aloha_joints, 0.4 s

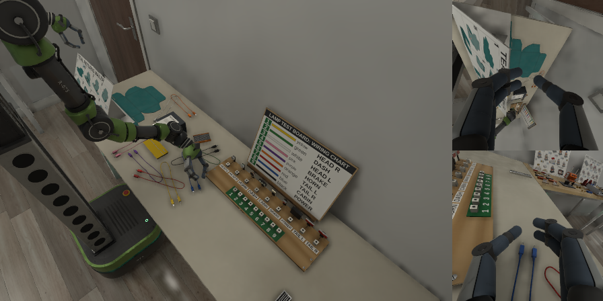R joints 2 1 57 107 56 17, 384 -444 85, -35 -87 -35, -91 22 36, 18, tips 0 -18 146, 12 17 147, -12 17 146. L joints 73 3 109 62 -94 136, 341 529 322, 35 -33 -88, 94 15 32, 18, tips 0 18 146, 12 -17 146, -12 -17 146. Torso joints 816. Base. Camera 30 -1000 1023, 44 48 -76, 75 -67 1
[1.272, 0.048, 1.897, 1.077, -1.639, 2.377, 0.14, 0.000, 0.018, 0.146, 0.012, -0.017, 0.146, -0.012, -0.017, 0.146, 0.044, 0.024, 0.987, 1.867, 0.972, 0.295, 0.14, 0.000, -0.018, 0.146, 0.012, 0.017, 0.147, -0.012, 0.017, 0.146, 0.816, 0.000, 0.000, 0.000]

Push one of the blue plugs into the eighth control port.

[1.270, 0.048, 1.897, 1.076, -1.638, 2.378, 0.15, 0.000, 0.019, 0.146, 0.012, -0.017, 0.146, -0.012, -0.017, 0.146, -0.023, -0.090, 1.122, 2.041, 0.860, 0.143, 0.15, 0.000, -0.018, 0.146, 0.012, 0.017, 0.147, -0.012, 0.018, 0.147, 0.816, 0.000, 0.000, 0.000]
